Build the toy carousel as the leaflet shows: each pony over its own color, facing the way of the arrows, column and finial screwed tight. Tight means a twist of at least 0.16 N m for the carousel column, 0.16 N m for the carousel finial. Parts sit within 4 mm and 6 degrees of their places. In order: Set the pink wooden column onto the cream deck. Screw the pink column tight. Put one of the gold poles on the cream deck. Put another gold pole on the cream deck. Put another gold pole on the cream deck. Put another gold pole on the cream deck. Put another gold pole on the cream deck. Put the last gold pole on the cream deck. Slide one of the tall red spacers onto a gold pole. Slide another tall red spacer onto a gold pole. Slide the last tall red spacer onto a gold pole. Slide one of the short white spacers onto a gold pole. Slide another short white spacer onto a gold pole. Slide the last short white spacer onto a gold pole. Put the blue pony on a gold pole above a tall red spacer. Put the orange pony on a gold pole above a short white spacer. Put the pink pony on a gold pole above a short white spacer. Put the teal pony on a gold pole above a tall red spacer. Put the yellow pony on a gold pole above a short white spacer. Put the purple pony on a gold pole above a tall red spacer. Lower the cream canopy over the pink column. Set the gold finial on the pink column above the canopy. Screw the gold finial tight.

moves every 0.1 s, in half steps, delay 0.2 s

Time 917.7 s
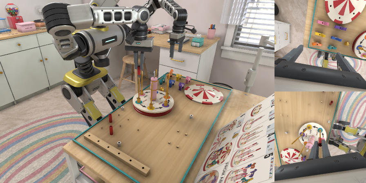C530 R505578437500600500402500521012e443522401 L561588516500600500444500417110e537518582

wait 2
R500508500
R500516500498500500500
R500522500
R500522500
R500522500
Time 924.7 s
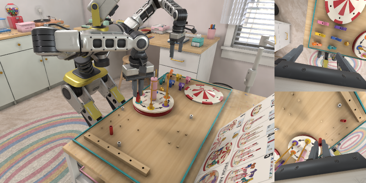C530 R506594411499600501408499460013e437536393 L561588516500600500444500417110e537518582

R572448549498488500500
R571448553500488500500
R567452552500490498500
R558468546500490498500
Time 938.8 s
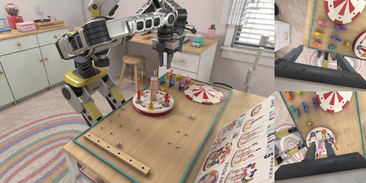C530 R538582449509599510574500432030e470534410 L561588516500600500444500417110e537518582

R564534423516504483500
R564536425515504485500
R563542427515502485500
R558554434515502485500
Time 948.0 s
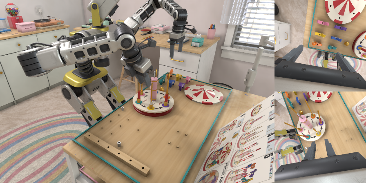C530 R511585410533589531568500426031e422552387 L561588516500600500444500417110e537518582

R458564433500512500500
R456564432500512500500
R456562432500512500500
R458560433500512500500
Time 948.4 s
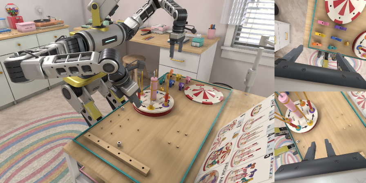C530 R501599395536589528561500420031e410558387 L561588516500600500444500417110e537518582

R460560435500510500500
R464552444500510500500
R473536460498508500500
R484522477
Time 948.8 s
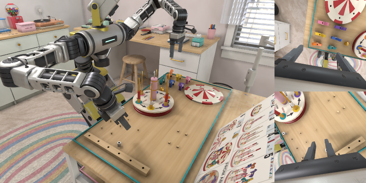C530 R492613381539589525554501416031e402562389 L561588516500600500444500417110e537518582

R494510491500502502500
hold
hold
hold
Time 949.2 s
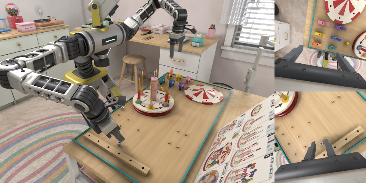C530 R488618375539589523550500414031e400563390 L561588516500600500444500417110e537518582

hold
hold
R500522500
R502544500
R502544500
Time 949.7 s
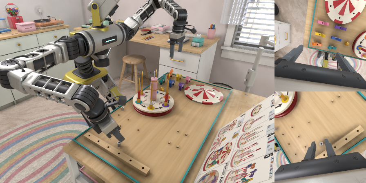C530 R488618375539589523550500414031e400563390 L561588516500600500444500417110e537518582

R500532500
R498518500
hold
hold
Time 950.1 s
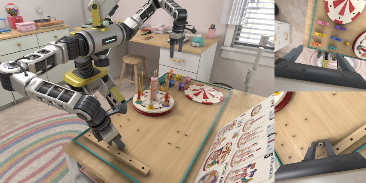C530 R488627375539589523550501414031e401565389 L561588516500600500444500417110e537518582

R500500500498500500479
hold
hold
hold
hold
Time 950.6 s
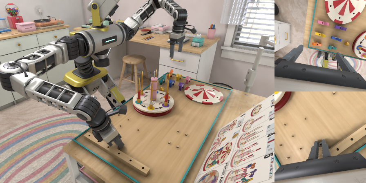C530 R488627375539589522550500414013e401565389 L561588516500600500444500417110e537518582

R500500500500500500496
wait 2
R500472500
R500442502
R501422515500504500500
R503418529502512500500
R502430553502522500500
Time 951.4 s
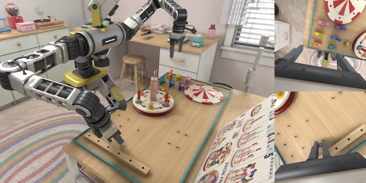C530 R488621375539589522550499414013e400564390 L561588516500600500444500417110e537518582

R502452576500532500500
R504464586500536500500
R504466586500536498500
R504466584502536500500
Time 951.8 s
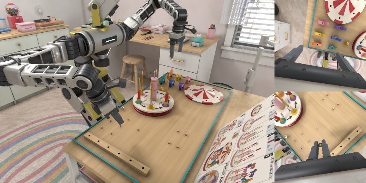C530 R489606386542589516536499407013e395561392 L561588516500600500444500417110e537518582

R504466584502536500500
R508466585502536500500e528480491
R512466584502538500500
R519466581502538500500
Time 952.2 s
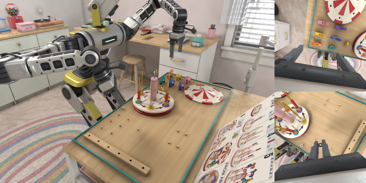C530 R489599405545589504509499400013e394560392 L561588516500600500444500417110e537518582

R526468578500536500500
R534466576500536500500
R538466577502538500500e630436501
R542466575502538500500e633430518
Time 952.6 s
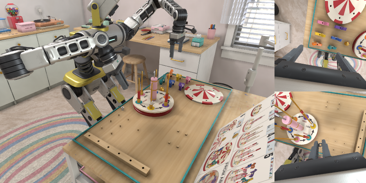C530 R493591422545589491482499402013e409553388 L561588516500600500444500417110e537518582

R543466574500538500500e632432534
R543466574500536500500e625436551
R543470574502536498500e612440563
R536484566502532498500
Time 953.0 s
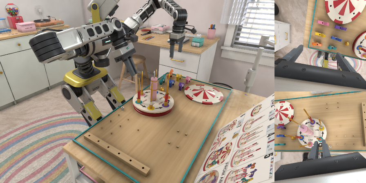C530 R502584439540589479455499411013e438539392 L561588516500600500444500417110e537518582

R529498552500524500500
R517512530500514500500
R508518512
R502516502
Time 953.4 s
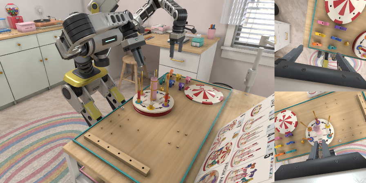C530 R509580453534589470436499424013e459529405 L561588516500600500444500417110e537518582

R500510500
R500504500500500500500
hold
hold
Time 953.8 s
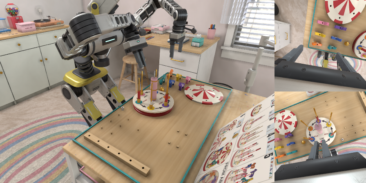C530 R510583455534589470434500425013e461530406 L561588516500600500444500417110e537518582

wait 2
R500508500500502500500
R500518502
R500522502
R500522500
R500522500502500500500
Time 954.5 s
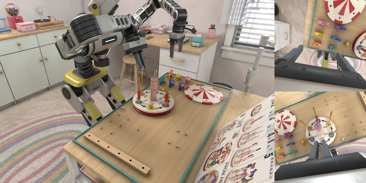C530 R510585455533589469433500426013e462530406 L561588516500600500444500417110e537518582

R500524500
R500532500
R500546500
R500570500
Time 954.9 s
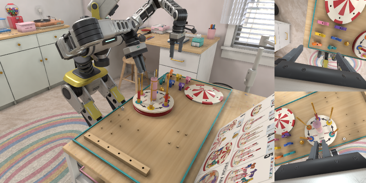C530 R510590455533589470433500426013e463533405 L561588516500600500444500417110e537518582

R500586500e522538502
R500576500
R500552500
R498536500
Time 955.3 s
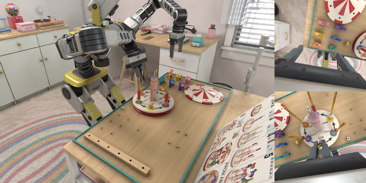C530 R511604455533589470433500426013e467540405 L561588516500600500444500417110e537518582

R500526500
R500516500
hold
hold
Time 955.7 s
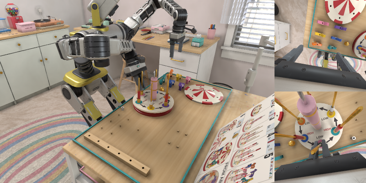C530 R510614455533589470433500426013e469545405 L561588516500600500444500417110e537518582

R500500500500500500513
hold
hold
hold
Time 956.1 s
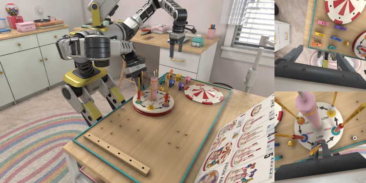C530 R510614455534589470433500426018e470545405 L561588516500600500444500417110e537518582

R500494500
R500468500
R500438500
R500414500
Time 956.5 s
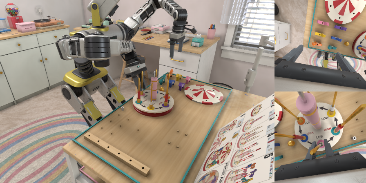C530 R510613455533589470433500426026e469545405 L561588516500600500444500417110e537518582

R500402500500500500504
R500398498e472446507
R497402495500502500500e470446508
R486424487500510500500e469462500
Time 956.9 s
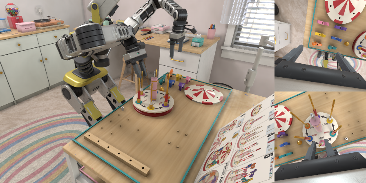C530 R510594455534589470433501426030e465536405 L561588516500600500444500417110e537518582

R474456475502518502500
R464508463504526503500
R457554457504530503500
R456580455504530503500
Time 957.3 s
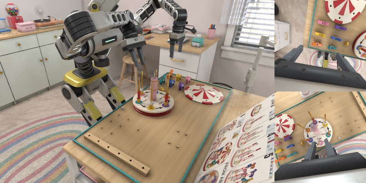C530 R506580451530590468426501432030e458528405 L561588516500600500444500417110e537518582

R456586455504530503500
R455588457504530503500
R455586459504530503500
R457582459504530503500e472546474
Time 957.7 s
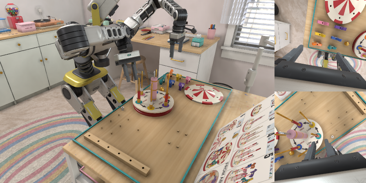C530 R497597441521591465413501451030e453536398 L561588516500600500444500417110e537518582

R461576462504526503500e470540478
R471558472504520503500
R481536482502512500500
R491516492500506500500
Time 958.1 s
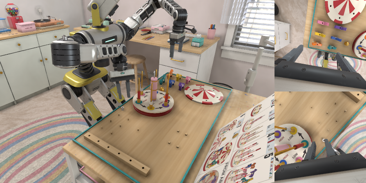C530 R488615432511593464405500470030e447546392 L561588516500600500444500417110e537518582

R496506497
hold
R500500500
hold
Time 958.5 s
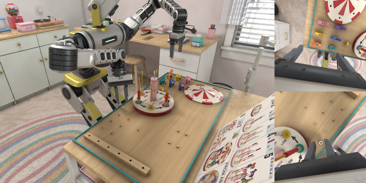C530 R486618431510593464403500474030e444550391 L561588516500600500444500417110e537518582

hold
R500522500
R500542500
R500542500
R502530500
R500516502
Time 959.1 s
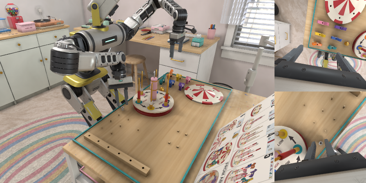C530 R486623431509593464403500474030e446552391 L561588516500600500444500417110e537518582

R500506502
hold
R500500500500500500480
hold
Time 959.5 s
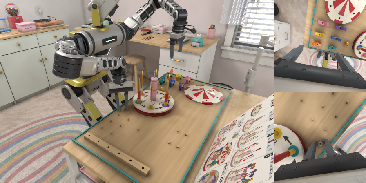C530 R486627431510593464403500474030e447555391 L561588516500600500444500417110e537518582

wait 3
R500500500500500500496
hold
hold
R500474500
R500446500e486464499
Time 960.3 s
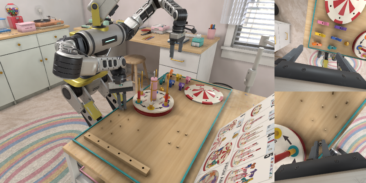C530 R486627431510593464403500474012e447555391 L561588516500600500444500417110e537518582

R500422500e480448500
R500406498
R500400500
R500400500
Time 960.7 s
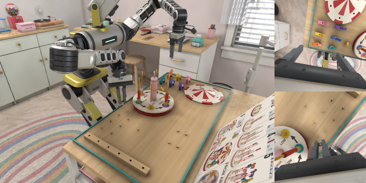C530 R486617431510593464403500474012e444549391 L561588516500600500444500417110e537518582

R506402503500502500500
R514406511500504500500e500448520
R532418525500508500500e530442534
R551434541500514500500e554434549
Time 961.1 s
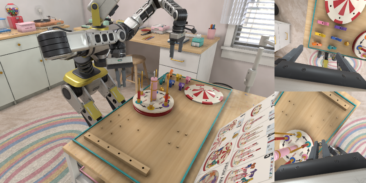C530 R487595431510593464403500474012e439538392 L561588516500600500444500417110e537518582

R567460552500520500500e574440561
R575480555500522500500
R582492549500522500500e580472569
R588494540500522500500e569472573
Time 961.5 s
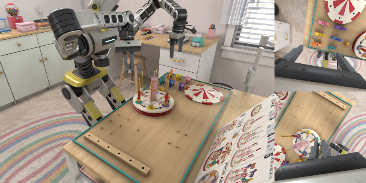C530 R497580439506593463401500484012e450525402 L561588516500600500444500417110e537518582

R594494529500522498500
R597494517500522498500
R597496503500522498500
R597496494498520498500
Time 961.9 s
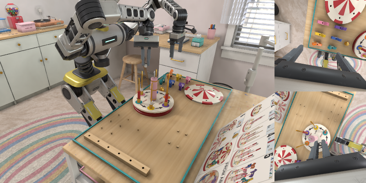C530 R516578449499593463400499501012e466520418 L561588516500600500444500417110e537518582

R583508492498518498500
R566520495500514498500
R540524495
R515524495498502498500
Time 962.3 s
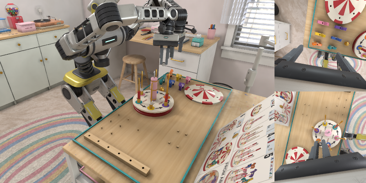C530 R536578449493593463402499517012e479525430 L561588516500600500444500417110e537518582

R503518496
R500510498
hold
hold
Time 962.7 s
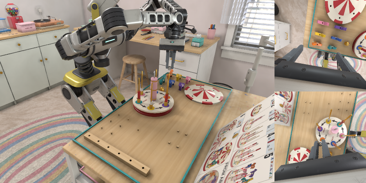C530 R541583448493593463402501521012e482528432 L561588516500600500444500417110e537518582

hold
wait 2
R500510500502500502500
R500520498
R500524498
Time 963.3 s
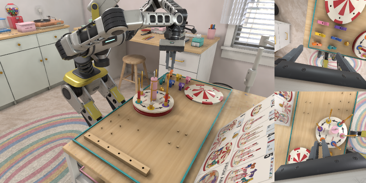C530 R541583448493593463402501520012e482528432 L561588516500600500444500417110e537518582

R500522500
R500522500
R500522500
R500532500
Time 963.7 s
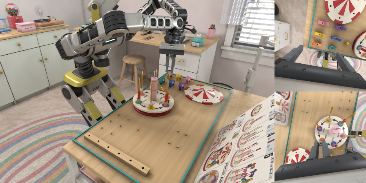C530 R541588448492593464402500521012e483531432 L561588516500600500444500417110e537518582

R500548502
R500572500
R500586500
R500574500
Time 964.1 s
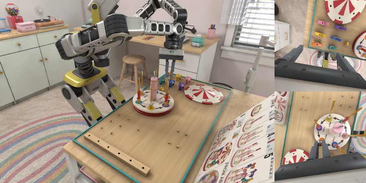C530 R541595448492593464402499521012e484534431 L561588516500600500444500417110e537518582

R500552500
R500536500
R500528500
R500516500
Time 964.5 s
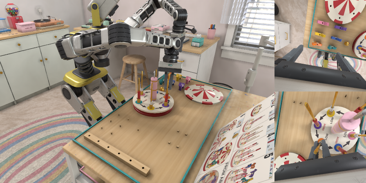C530 R541611448492593464402499521012e487541430 L561588516500600500444500417110e537518582

hold
hold
L500472500
L500440500
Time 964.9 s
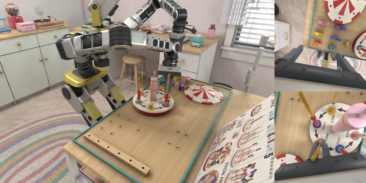C530 R541614448492593464402500521012e488543430 L561588516500600500444500417110e537518582

L500420500
L500418500
L500434500
L500458500
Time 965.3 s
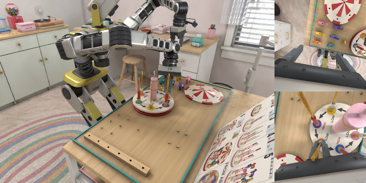C530 R541614448492593464402500521012e488543430 L561577516500600500444500417110e534515583

L500480498
hold
hold
hold
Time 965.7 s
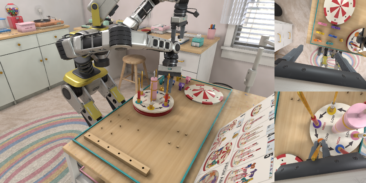C530 R541614448492593464402500520012e488543430 L561566516500600500444500417110e532513582

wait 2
L502500502
L503498507
L504496511498498500500
L507492518
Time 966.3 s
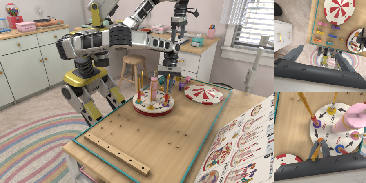C530 R541614448492593464402500520012e488543430 L561566516500600500444500417110e532513582

L508490524496498499500e488500520
L508490530496498499500e483500525
L510488534496498499500e484506530
L511488539494498499500e483510535
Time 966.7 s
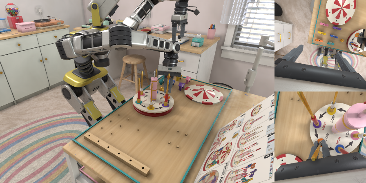C530 R541614448492593464402500520012e488543430 L562564520501600497445498416110e531513585

L510488543492496498500e480514539
L507490546492498500500e478518541
L507490548492500500500e477522542
L505492548490500500500e479526545
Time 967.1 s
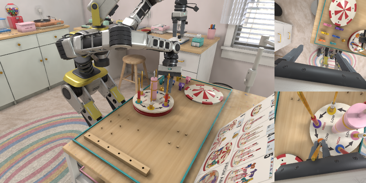C530 R541614448492593464402500520012e488543430 L564562529501600492447494416110e527516593

L503498547487500502500e479530545
L501502547487504504500e481536543
L497506544485506503500e484542542
L497510538485508503500e486546540
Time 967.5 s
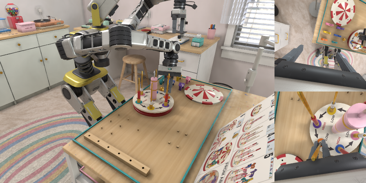C530 R541614448492593464402500520012e488543430 L565561540500599483446486417110e522521603

L494514531485512505500e491550535
L493516525483514505500e496554530
L491518517483518505500e499558526
L491520506483522503500
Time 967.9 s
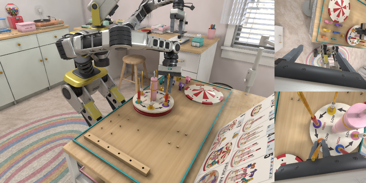C530 R541614448492593464402500520012e488543430 L564563548495596471441474424110e519532612

L490522498481524502500
L488522489481528502500e517562507
L487518481484532501500e527562499
L487516473486534499500e530552492
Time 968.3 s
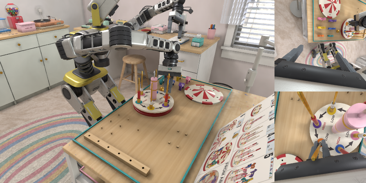C530 R541614448492593464402500520012e488543430 L562567549488590459430463439110e520545616

L486514469486536497500e536544485
L486512465487538493500e536540481
L492512460492538490500e540536471
Re500502500 L496514458496538489500e545526466
